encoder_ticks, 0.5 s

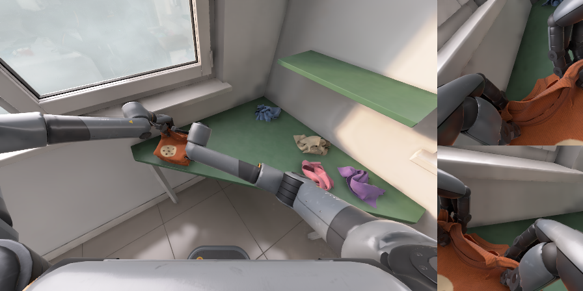R joints 44 10 -60 82 7 -66 95, 612 141 869, 10 41 -91, 98 -20 2, 3, tips 16 35 123, 24 55 124, 6 55 124, -13 49 121. L joints 78 71 -105 98 65 -22 43, 650 251 872, -1 -2 -100, -93 37 0, 1, tips 17 -37 123, 24 -55 125, 6 -54 125, -13 -48 121. Torso joints 658. Base. Head 0 50. Camera 127 0 1408, 64 0 -77, 0 -100 0
2552,2164,1367,2979,2127,1301,3124,3,16,35,123,24,55,124,6,55,124,-13,49,121,2936,2854,858,3160,2786,1800,2533,1,17,-37,123,24,-55,125,6,-54,125,-13,-48,121,658,0,0,2048,2049,2622

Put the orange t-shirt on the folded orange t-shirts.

2556,2164,1374,2968,2139,1311,3117,34,17,16,123,25,71,124,6,74,124,-15,73,121,2914,2864,874,3170,2719,1811,2573,19,17,-26,123,25,-67,125,6,-67,124,-14,-67,121,658,0,0,2048,2049,2622
